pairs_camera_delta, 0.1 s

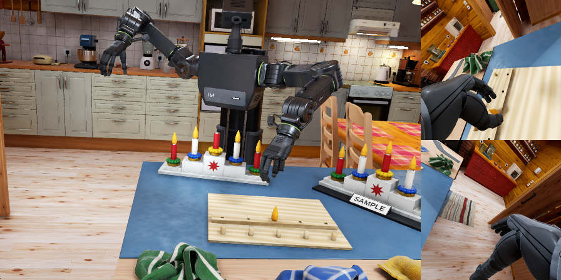R -344 -247 1355, -7 96 27, -42 21 -88, 81, tips 13 -10 103, 18 89 104, 3 90 105, -11 90 102, -24 88 86. L 165 99 1022, -4 95 31, 63 -21 75, 29, tips 13 -18 104, 20 -60 105, 6 -61 105, -8 -33 55, -18 -33 50. Base. Camera 480, 7 -96 -26

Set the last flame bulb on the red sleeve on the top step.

R: position x=+0 y=+0 z=+0 | L: position x=+8 y=+41 z=-34 rotation rx=-1.3 ry=-15.9 rz=-3.5 grip=-1 thumb thumb_x=+1 thumb_y=+0 thumb_z=+0 index index_x=+0 index_y=+1 index_z=+0 middle middle_x=+0 middle_y=+0 middle_z=+0 ring ring_x=+0 ring_y=+0 ring_z=+0 little little_x=+0 little_y=+0 little_z=+0 | base forward=+0 left=+0 turn_left=+0.0
